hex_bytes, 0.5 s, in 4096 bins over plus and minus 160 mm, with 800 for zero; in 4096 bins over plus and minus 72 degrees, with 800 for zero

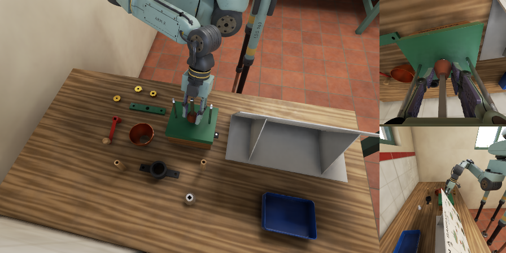R -5 595 358, -14 93 -34, 92 0 -39, 39. Base. Camera 725, -2 89 46, 100 2 0

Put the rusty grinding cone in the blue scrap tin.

6D5804503800800800BAE800800800
